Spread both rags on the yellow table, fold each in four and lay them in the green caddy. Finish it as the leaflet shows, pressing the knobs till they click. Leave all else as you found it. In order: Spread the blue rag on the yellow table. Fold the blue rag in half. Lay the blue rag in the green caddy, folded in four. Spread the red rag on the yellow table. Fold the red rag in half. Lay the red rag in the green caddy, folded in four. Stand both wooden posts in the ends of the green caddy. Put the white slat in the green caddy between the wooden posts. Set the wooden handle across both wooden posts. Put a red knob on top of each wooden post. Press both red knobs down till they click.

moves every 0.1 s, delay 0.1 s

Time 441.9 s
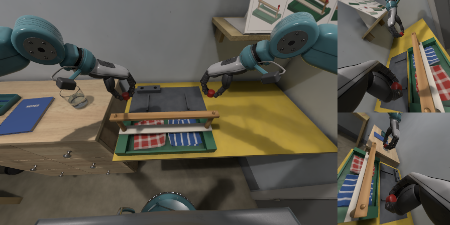C552 R540570327500600501414500551019t515530625i521563625m505564625e621532277 L460570323501600502418502442019t515470625i521437626m504436625e379530270 E498552

R504504472499490500500 L483504472499510500500
R502505486499494500500 L491505486499506500500
R500504496 L497504496
L499501499
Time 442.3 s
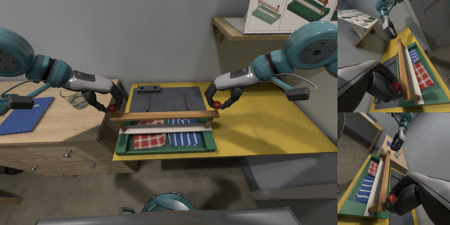C552 R542571315501600501407500537019t515530625i521563625m505564625e625533271 L452571311501600501411501455019t515470625i521437626m504436625e373532259 E498552

hold
hold
R500501500499500500500 L500502501500500501500
R500503500 L500503500500500502500
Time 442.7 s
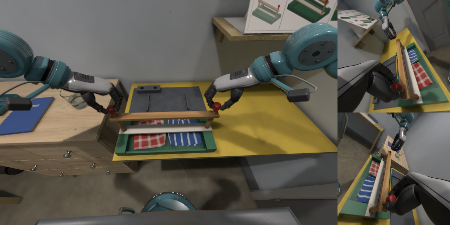C552 R542572314501600500407500537019t515530625i521563625m505564625e625533271 L452571310501600501411501455019t515470625i521437626m504436625e372532258 E498552

R501505500499500501500 L500505500500500503500
R501507500499500501500 L501507500500500503500
R501509500499500500500 L501509500500500502500
R500509500 L500510500500500502500
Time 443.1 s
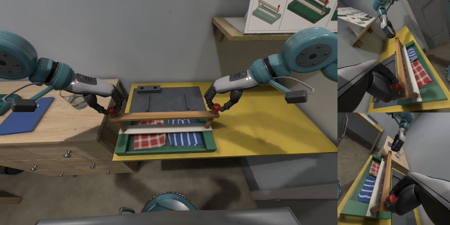C552 R542573314500600499407500537019t515530625i521563625m505564625e626534271 L452573310498600501411498455019t515470625i521437626m504436625e373533259 E498552

R500509499 L500509499
R500508499 L500508499
R500506500 L500506500
R500504500 L499504500t499499499i501500499m501500500e500498499
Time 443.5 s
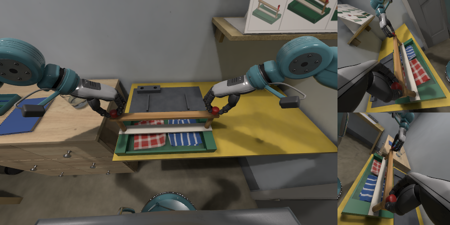C552 R542577314500600498407501537019t515530625i521563625m505564625e626536270 L452577310495600501411496455019t515470625i521437626m504436625e373534260 E498552

R500502500 L500502500i501499499
L500501500t500498498m501501500
Lt500497498m500503499
Lt500496499i500502500m499504499
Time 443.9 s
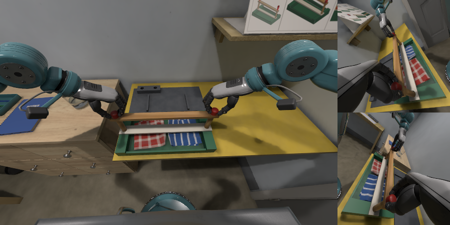C552 R542579314500600498407501537019t515530624i521563625m505564625e626536270 L452579310496600501411496455020t514471624i522436625m505435626e373533260 E498552

Rt499500500i500500501m500500501 Lm499503499
Rt499500500i500500501m500499500 Lt500499500i500501500m500501500
Rt500499500i500500499m500500499 Lt500501500i500499500m501499500
Ri500501499m500501499 Lt500502500i500498500m501498500
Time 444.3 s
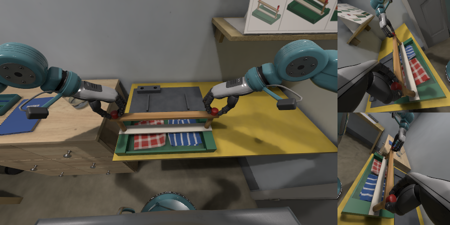C552 R542579314500600498407501537020t515529625i521564626m505565625e626536270 L452579310496600501411496455020t515470624i522436625m504436625e373533260 E498552

Rt500498500i500502500m500502500 Lt500502500i500497500m501497500
Rt500498500i500503500m500503500 Lt500503500i500496500m500497500
Rt500495500i500505500m500505500 Lt500503500m500495500
Ri500503500m500503500 Lt501503500i500498500
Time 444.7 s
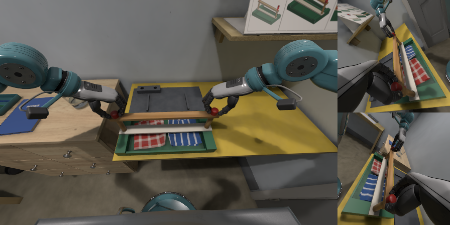C552 R542579314500600498407501537024t515527625i521566625m505566625e626536270 L452579310495600501411496455025t514473624i522433625m505433626e373533260 E498552

Rm500502501 Li499498500m500498500
Ri500501501
Ri500501500 Lt500501500
hold
L500499500
R500497500 L500497500
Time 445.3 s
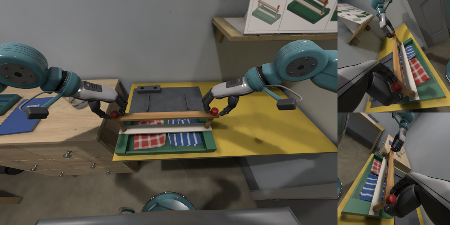C552 R542579314500600498407501537032t515523625i521570625m505570626e626536270 L452579310495600501411496455031t515476624i521430625m505429626e373533260 E498552

R500493500 L500493500
R500487500 L500487500
R501483499 L499483499500501499500
R507487497500499500500 L493487497500502498500
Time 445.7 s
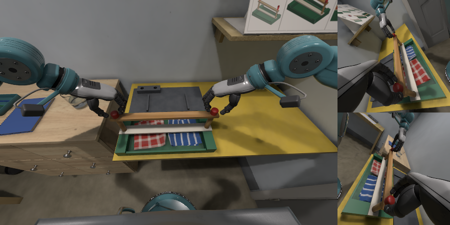C552 R542576314500600498407501537032t515523625i521570625m505570626e626535271 L452576310495600501411496455032t515476624i521430625m505429626e373533260 E498552

R513493495501498500500 L487493494499502497500
R512497495501498500500 L487498494499502497500
R509500496501498500500 L491499496
R505501498 L496500499500501499500
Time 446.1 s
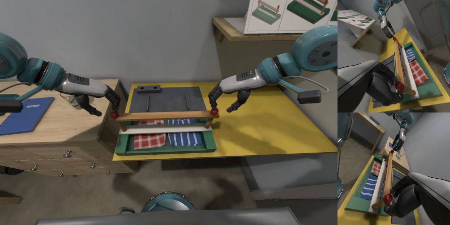C552 R546572313500600500406500535032t515523625i521570625m505570626e628535267 L448572308499600500409499458032t515476624i521430625m505429626e371533255 E498552

hold
L500500500
hold
hold
R500502500 L500502500
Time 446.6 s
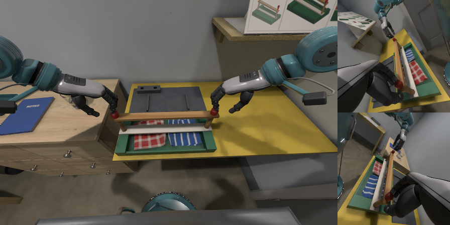C552 R547572312500600500406500534032t515523625i521570625m505570626e628535265 L447572308500600500409500459032t515476624i521430625m505429626e370533254 E498552

R500504500 L499505500
R501506499 L499508500
R501508499 L500509500
R500509500 L500510500m499500500
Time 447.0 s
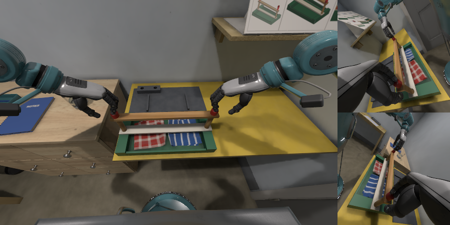C552 R547573312500600500406500534032t515523625i521570625m505570626e629535265 L447574308500600500409500459032t515476624i521430625m505430625e370534253 E498552

R500512500m499501500 L499513500
R501514500m499502501 L499515500
R501515500i501502501m499503501 L499516500i501498501
R501513501m500504502 L498514500i501497502m500497502
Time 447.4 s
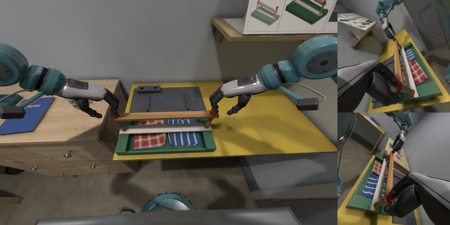C552 R547575313498600502406497534030t515523625i520568624m504567624e629536265 L447575309502600503409503459029t515476624i520432624m504432624e370535254 E498552

R502509501i501503502m500505502 L498510500i501496502m500495502
R502501500i501504502m500505503 L498502500i501495502
R501494500m500505503 L499494500i501495502m499495502
R499490501m500504502 L500490500498500502500
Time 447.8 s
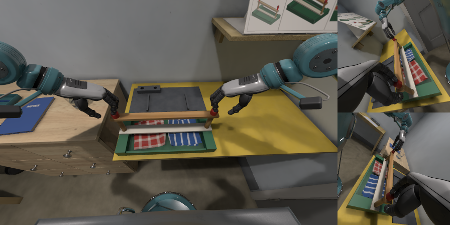C552 R547574312499600501406499534033t515523625i521571626m504571626e629536264 L447574308501600501409502459032t515476624i521429625m504429625e370534253 E498552

R499489500i500499500m500501500e498492503 L500489500i501500500m500500501
R500494500m500498499 Li500502499m500502499
L500498500
Ri500499499m500498499 Lm500502499
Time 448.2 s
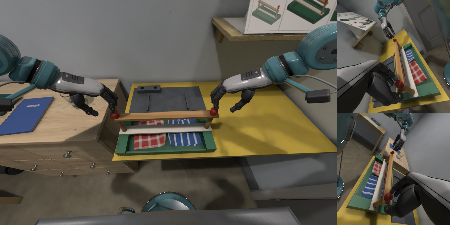C552 R547571312500600500406500534033t515523625i521571626m504572626e628534265 L447571308500600500409500459033t515476624i522429626m504428626e370533254 E498552

R500500500
hold
Lt500502501i500499500m500499500
R500497500t500494500i500506500m500505500 L500498500t500507501i500493500m500493500
R500493500t500489500i500512500m500511500 L500493500t500513500i500488500m500487500
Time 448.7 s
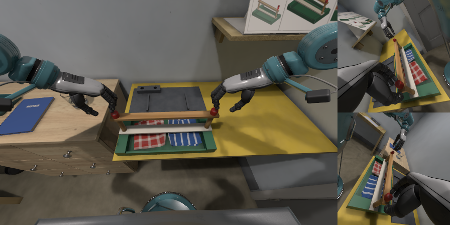C552 R547570312500600500406500534032t515523625i521570625m504571625e628534266 L447570308500600500409500459034t515478624i522429625m504429625e370533254 E498552

R502485498t500487500i500513500m500513500 L498484498t500512500i500488500m500488500
R506475496 L494475495e499489495
R514470491 L487470490
R522471485 L480471484
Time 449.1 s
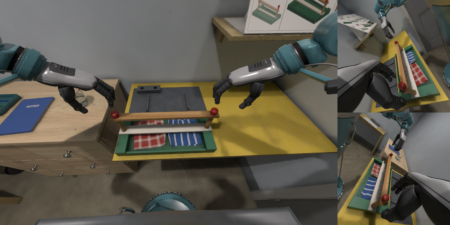C552 R549562311500600500406500534058t515510625i522584625m504584625e629532265 L445562306500600500409500459059t515490625i522416625m504416625e370531253 E498552

R522477484 L479477483
R516484488 L484484487
R509491494 L491491493
hold
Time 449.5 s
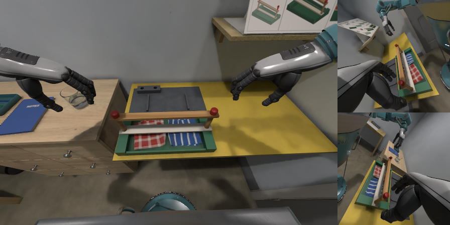C552 R557553305500600500406500534060t515509625i522584625m504584625e632531257 L438554300500600500409500459060t515490625i522416625m504416625e368530245 E498552

hold
hold
hold
hold
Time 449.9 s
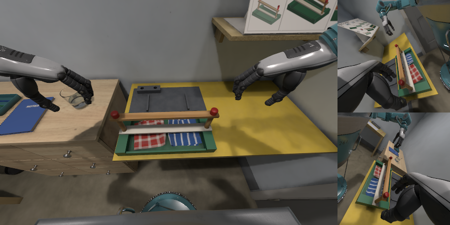C552 R557553305500600500406500534060t515509625i522584625m504584625e632531257 L437553300500600500409500459060t515490625i522416625m504416625e368530244 E498552

hold
hold
hold
hold
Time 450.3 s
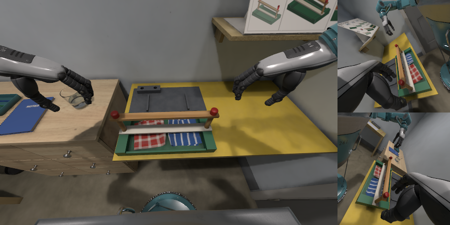C552 R557553305500600500406500534060t515509625i522584625m504584625e632531257 L437553300500600500409500459060t515490625i522416625m504416625e368530244 E498552

done
